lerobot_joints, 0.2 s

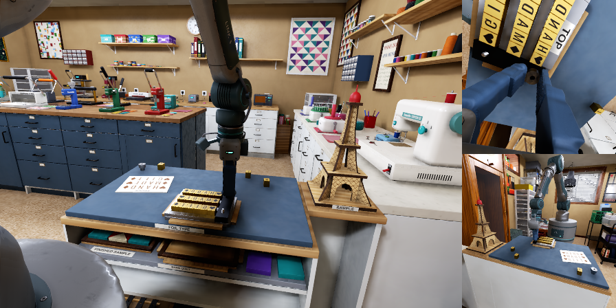R joints 5 37 111 4 27 60, 555 -40 63, 7 2 -100, 93 37 7, 22. Torso joints 206. Base. Camera 11 -259 340, 89 35 -30, 38 -92 3
{"j1.pos": 5.1, "j2.pos": 37.2, "j3.pos": 111.4, "j4.pos": 3.7, "j5.pos": 27.5, "j6.pos": 60.0, "grip.pos": 24, "t1.pos": 205.7, "forward.pos": 0.0, "left.pos": 0.0, "turn_left.pos": 0.0}

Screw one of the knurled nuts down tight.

{"j1.pos": 4.9, "j2.pos": 37.1, "j3.pos": 111.5, "j4.pos": 2.4, "j5.pos": 27.2, "j6.pos": 69.8, "grip.pos": 0, "t1.pos": 205.7, "forward.pos": 0.0, "left.pos": 0.1, "turn_left.pos": 0.0}
